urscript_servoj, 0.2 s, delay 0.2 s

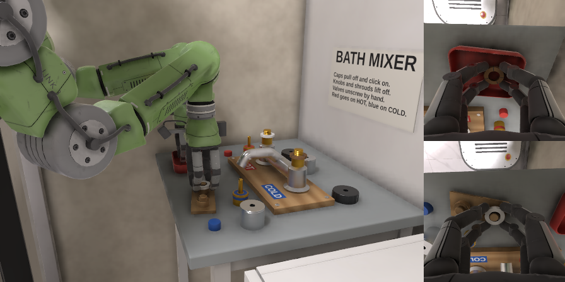R joints -41 -19 35 94 125 141 76, 324 18 30, 0 0 -100, 0 100 0, 16, tips 19 -15 147, 18 17 147, -18 16 147, -18 -15 148. L joints 3 -48 59 90 44 -126 -49, 329 213 24, 0 0 -100, 0 100 0, 16, tips 19 15 146, 18 -17 146, -18 -17 146, -18 17 146. Torso joints 738. Base. Camera 178 -641 341, 24 92 -30, 97 -25 -2
servoj([-0.7192, -0.3335, 0.6089, 1.6382, 2.1850, 2.4687, 1.3297]) # right
rq_move(222) # right
set_thumb([0.019, -0.015, 0.147]) # right
set_index([0.018, 0.017, 0.147]) # right
set_middle([-0.018, 0.016, 0.147]) # right
set_ring([-0.018, -0.015, 0.148]) # right
servoj([0.0588, -0.8354, 1.0274, 1.5693, 0.7713, -2.1974, -0.8533]) # left
rq_move(222) # left
set_thumb([0.019, 0.015, 0.146]) # left
set_index([0.018, -0.017, 0.146]) # left
set_middle([-0.018, -0.017, 0.146]) # left
set_ring([-0.018, 0.017, 0.146]) # left
set_torso([0.738])
set_base([0.000, 0.000, 0.0000])

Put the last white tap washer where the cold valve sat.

servoj([-0.7191, -0.3336, 0.6086, 1.6380, 2.1859, 2.4675, 1.3304]) # right
rq_move(255) # right
set_thumb([0.019, -0.004, 0.142]) # right
set_index([0.018, -0.002, 0.140]) # right
set_middle([-0.018, -0.001, 0.139]) # right
set_ring([-0.018, 0.004, 0.139]) # right
rq_move(193) # left
set_thumb([0.019, 0.023, 0.146]) # left
set_index([0.018, -0.024, 0.146]) # left
set_middle([-0.018, -0.024, 0.146]) # left
set_ring([-0.018, 0.024, 0.146]) # left
